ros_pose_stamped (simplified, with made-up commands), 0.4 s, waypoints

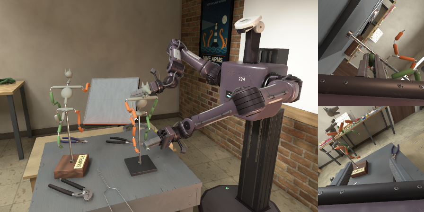R 604 -231 1018, 95 -19 -26, -28 -88 -39, 80. L 635 -6 848, 99 5 -12, 7 56 83, 10. Base. Camera 1003 791 1281, -45 -85 -28, -88 47 0
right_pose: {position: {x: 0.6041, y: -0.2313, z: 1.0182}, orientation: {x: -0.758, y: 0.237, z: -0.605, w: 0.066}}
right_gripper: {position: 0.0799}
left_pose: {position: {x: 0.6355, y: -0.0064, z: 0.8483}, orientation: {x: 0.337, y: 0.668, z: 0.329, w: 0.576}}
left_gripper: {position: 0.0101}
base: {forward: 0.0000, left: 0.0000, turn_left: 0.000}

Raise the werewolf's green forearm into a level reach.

right_pose: {position: {x: 0.6037, y: -0.2315, z: 1.0184}, orientation: {x: -0.758, y: 0.237, z: -0.604, w: 0.065}}
left_pose: {position: {x: 0.6338, y: -0.0078, z: 0.8500}, orientation: {x: 0.338, y: 0.667, z: 0.332, w: 0.575}}
left_gripper: {position: 0.0211}
